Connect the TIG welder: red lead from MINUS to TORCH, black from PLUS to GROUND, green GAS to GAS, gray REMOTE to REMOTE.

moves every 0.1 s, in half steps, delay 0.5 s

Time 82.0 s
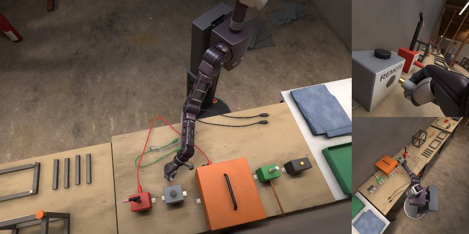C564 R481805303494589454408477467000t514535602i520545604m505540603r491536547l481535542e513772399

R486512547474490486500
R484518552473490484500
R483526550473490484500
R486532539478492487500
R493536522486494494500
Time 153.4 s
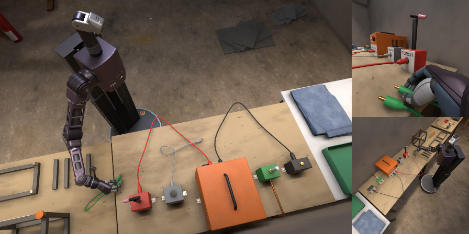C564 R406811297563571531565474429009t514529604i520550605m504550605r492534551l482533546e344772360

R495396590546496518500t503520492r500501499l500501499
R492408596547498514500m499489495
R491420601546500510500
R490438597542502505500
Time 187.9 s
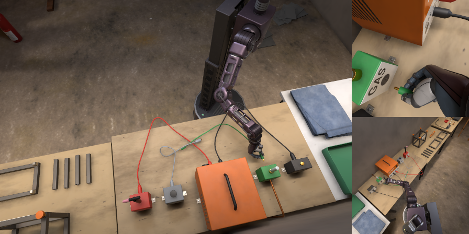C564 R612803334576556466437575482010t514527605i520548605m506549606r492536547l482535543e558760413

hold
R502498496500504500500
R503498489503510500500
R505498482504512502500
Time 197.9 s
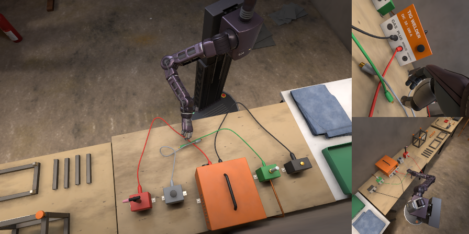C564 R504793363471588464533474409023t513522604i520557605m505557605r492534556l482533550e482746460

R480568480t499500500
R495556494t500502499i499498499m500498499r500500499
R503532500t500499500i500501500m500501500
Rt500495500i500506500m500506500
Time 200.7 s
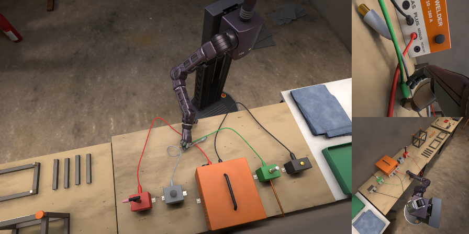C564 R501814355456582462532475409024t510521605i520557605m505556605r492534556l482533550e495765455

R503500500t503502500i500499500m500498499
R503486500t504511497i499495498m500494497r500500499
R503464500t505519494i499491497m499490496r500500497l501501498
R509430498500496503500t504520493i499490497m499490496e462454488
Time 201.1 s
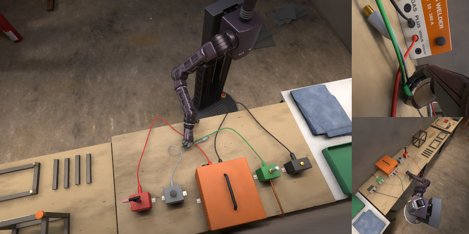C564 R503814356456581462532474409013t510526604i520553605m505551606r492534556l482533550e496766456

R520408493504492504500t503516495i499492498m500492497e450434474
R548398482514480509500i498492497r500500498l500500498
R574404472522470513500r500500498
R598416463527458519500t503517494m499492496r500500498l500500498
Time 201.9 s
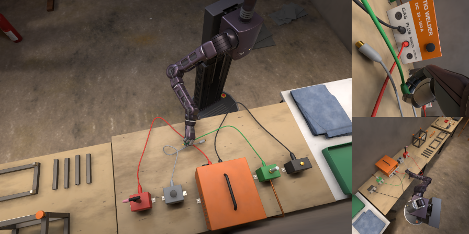C564 R508797354457582462540480411009t512527604i520551605m506548605r492534552l482533547e486750447

R555484496512474513500m499489494
R568492504512466516500e526500460
R586502512514456522500
R607520527513446526500r499501499l500501499
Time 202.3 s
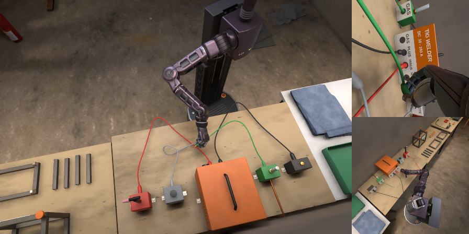C564 R526785347456582464563500423009t512528604i519551605m506549605r492534550l482533545e485731426

R611528535511442528500t502517494i499491497m498491496
R602538533510440526500t502515495i499492497
R588542521513442526500m499492496r500501499
R572544500517444528500
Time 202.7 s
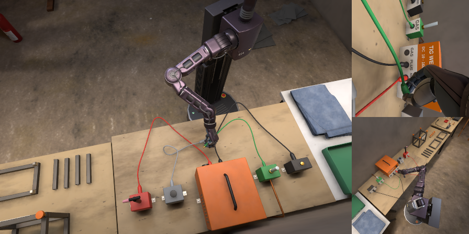C564 R535783346454580462574511434009t512528604i519551605m506549606r492534548l482534544e488725419

R562548482520444528500
R549554462518448524500t502518494i499491497m500491496
R540558446513450521500t502520492i499490496m499490495
R529552445508460515500t502522491i499489496
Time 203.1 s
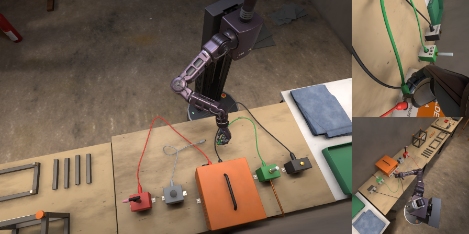C564 R554788352456576452589530465009t512528604i519551606m505548605r491535547l482535543e497741415

R518540451504472507500m499489494
R509524471501484501500
hold
Rt503520492
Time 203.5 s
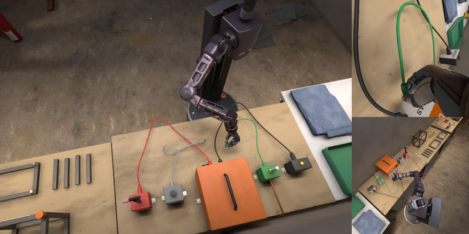C564 R566797349461575446588547502009t512528605i519551605m505548605r491536547l482535543e510749408

Rt502515495i498492497m499492496
hold
hold
Rm500492496
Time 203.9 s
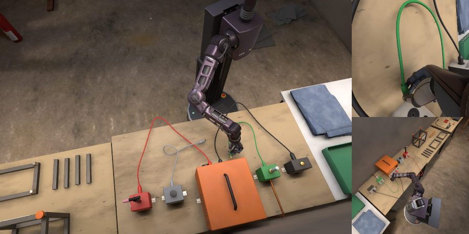C564 R571806339468575442583552522009t511528604i521551605m505549606r491536547l482535543e520752404

R500498503
hold
R500498503
hold
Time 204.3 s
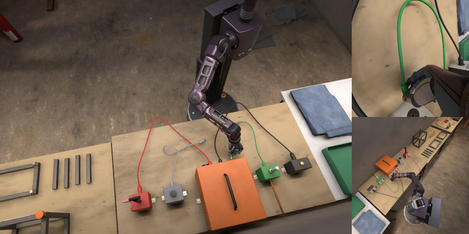C564 R571806339469575441583552522009t512528604i520551605m505548605r491536547l482535543e520752404

hold
hold
R498494486497496500500
R496490471496494501500
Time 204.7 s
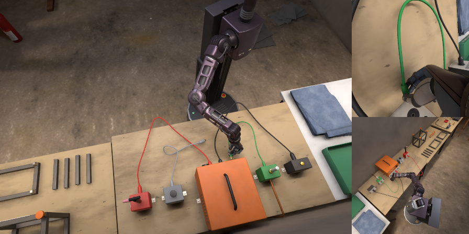C564 R570805339469575441583552522009t512528605i520551605m505548605r491536547l482535543e520752404

R497488460494492500500
R498490464494492500500
R498494477497494500500
hold
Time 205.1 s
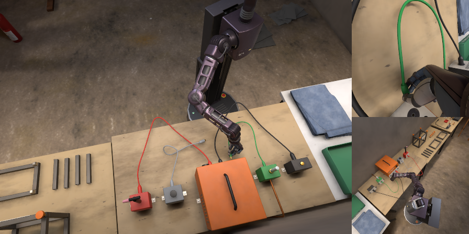C564 R570805339469575441583552522009t512528605i520551605m505548605r491536547l482535543e520752404

hold
hold
hold
R503496500
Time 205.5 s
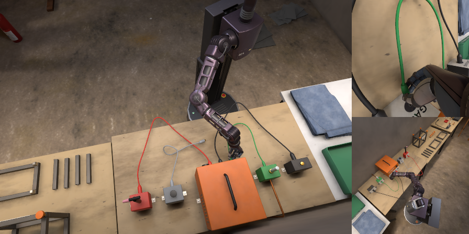C564 R570804332472573437582552524009t512528605i520551605m505548605r491536547l482535543e523751402

R503496495
R506496489
R506498486
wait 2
R501498501499498499500
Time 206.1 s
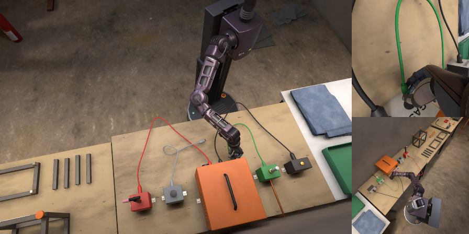C564 R570803331472573437581553525009t512528605i520551605m505548605r491536547l482535543e523751401

hold
hold
Rt500516494
R500498497t501524490i498487496m499488494
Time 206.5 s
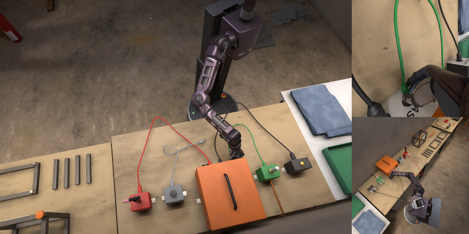C564 R570803329472573437581553525009t512528605i520551605m505548605r491536547l482535543e525751401

R499498490t504534481i497482492m499483490
R499498484t504534481
R500498482t505537478i495479490m499480488
R498500480t506539475i494476488m499477485
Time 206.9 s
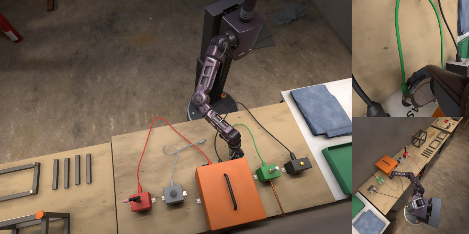C564 R570803329473573437582552525009t512528605i520551605m505548605r491536547l482535543e525751401

R497502479t506539473i493475486m499476483
R495502480t506538474
R496502477t506537475i495474486
Rt506535476m497474482
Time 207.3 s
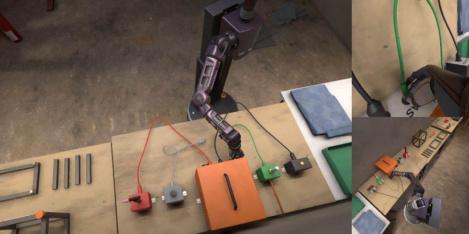C564 R570803328473573437582552525007t512531603i523551606m504549606r491536547l482535543e526751400

R500504479t508536474i495475487m498475484
hold
hold
hold
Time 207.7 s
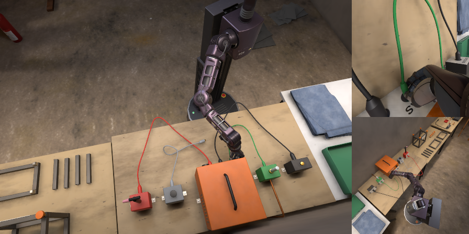C564 R570803327474573437582552526005t512533602i521552606m506551606r491536547l482535543e528750399

R497506484499502501500
hold
R498504491
R499500501500500500500t507534476i495476489m498477486
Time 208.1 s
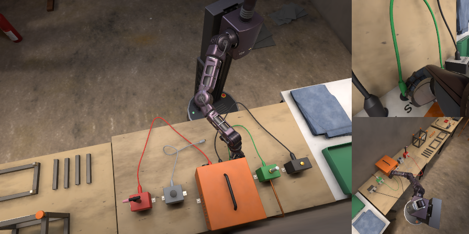C564 R571802326474573437582552526002t513536601i521552605m505549605r491536547l482535543e529750399

R498500504t505526484i496482492m499483490r500500501l500500501
Rt502506497i498495497m500497496r500499503l500499502
Rt499478507i500508501m501520506r500498507l501498506
Rt498475507i500510501r500499505l500498504
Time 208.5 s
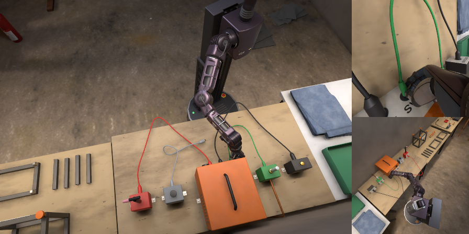C564 R571802326473573437582552526002t512536601i521551605m505549605r491536547l482535543e529750399

Rt498475507i500509501m501516505
R494500500t499473507i500504501r500500502l500500501
Rt500485503i500501500r500499502l501500501
Rt500497500r500500502
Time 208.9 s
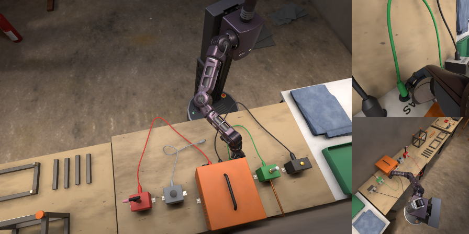C564 R571802326474573437582552526000t515545597i520549604m504538598r492535549l481535544e528750399

R501500510497500500500t500503500r500500501l500500502
R499502520493502498500r500500501
R494506527490504498500l500500501
R493508528490504498500
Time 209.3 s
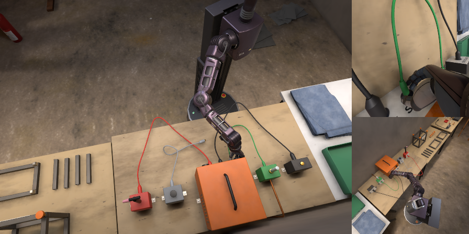C564 R570803326473573437582552526025t513520604i520558605m506557605r492534554l482533548e527750399

R493508528490504498500
R494508527490504498500
R498504518
hold
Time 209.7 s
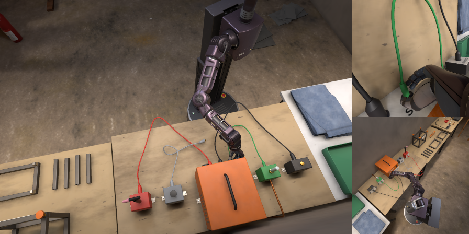C564 R570803328473572436582552524025t513520605i520558605m506557605r492534555l482533550e526751400

R501498504
R501500501499500501500
hold
hold
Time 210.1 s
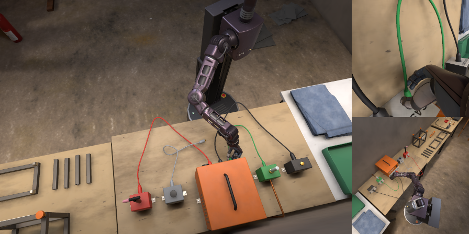C564 R569805332472568432583552518024t513521605i520558605m506557605r492534556l482533550e520752404

hold
R501498504
Rt500506499i500496500m500496500
R498500504
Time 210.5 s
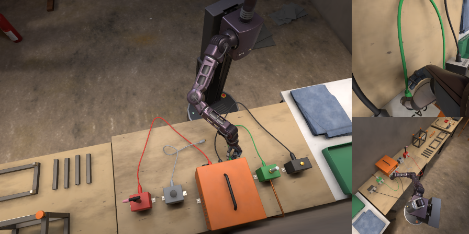C564 R569805333472567431583553517024t513521605i520558605m506557605r492534556l482533550e519752405

R500500503t500505500i500496500m500496500
Rt500503500i500496500m500496500
Rt500503500i500496500m500496500
Rt500504500i500496500m500496500
Ri500496500m500495500
Rt500499500i500496500m499500500
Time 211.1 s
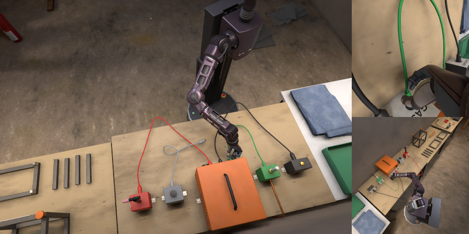C564 R569805333472567431583553517016t513525604i520555605m506554605r492534556l482533550e518752405

Ri500496500m500501500
Ri500495500
Ri500495500
Rt500502500i500498500m500499500
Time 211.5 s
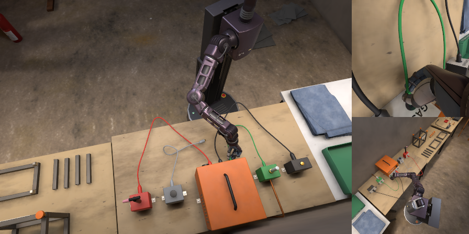C564 R569805333472567431583553517010t513528604i520551605m506551605r492534556l482533550e518752405

Rt502519493i498492496m499490496r500500499l500500499
Rt505535482i496484491m498482491r500500497l500500498
Rt507543471i494479487m498477486l501500498
Ri495480488m497478486l501500498
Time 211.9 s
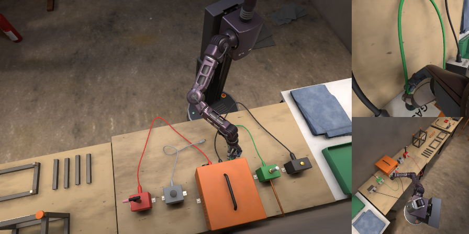C564 R569805333472567431583553518009t513527604i520546605m506551605r492534556l482533550e518752405

Rr500500498l501501498
Rt506541471i494479488m497477486r500500498l500500498
Ri494478487r500500498l500500498
Rr500500498l500500498
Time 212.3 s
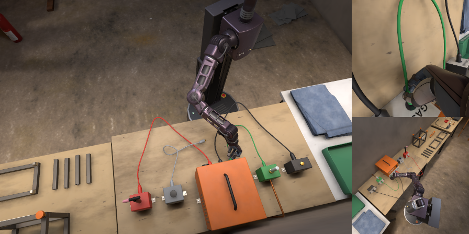C564 R569805333472567431583553518003t513530604i519543604m506549605r492534554l482533549e518752405

R500498500
R502496496m498476485r500500498l500501498
R503494492
R503494489
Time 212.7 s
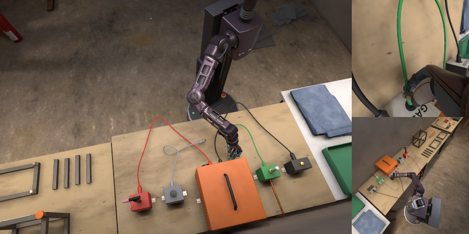C564 R569805333472567431583553518002t514532603i520544605m506549605r492534551l482534546e518752405

R504494486r500501499l500501499
R502494482
R503494479
R503496476
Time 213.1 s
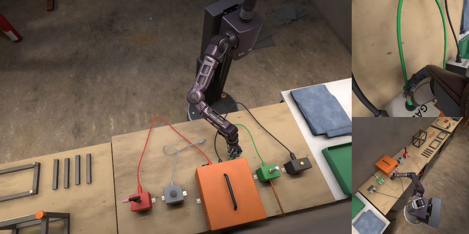C564 R569805333472567431583553518002t514532603i520544605m505549605r492534549l482534544e519752405

R501498475t506541470r500501499
R500496473
R500494473
R500494479
